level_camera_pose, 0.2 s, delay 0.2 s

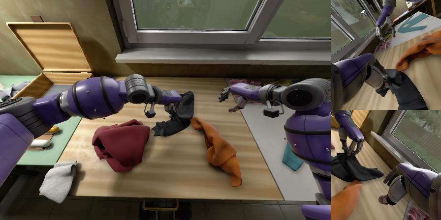R 263 362 306, -8 98 16, -46 -18 87, 40, tips 15 19 124, 21 74 126, 4 74 125, -12 75 122. L 42 405 303, 16 98 7, -88 17 -44, 2, tips 15 -32 125, 20 -48 125, 4 -50 126, -13 -47 121. Base. Head 0 53. Camera 1294, 0 79 61, 100 0 0
R566590327492598516454482587040t500500500i500500500m500500500r500500500 L511601326516598507412517456002t500500500i500500500m500500500r500500500 B500500500 E500500

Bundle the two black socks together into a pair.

Rr500500499 L504611320509599505413510452000t502479493i500510496m500505497
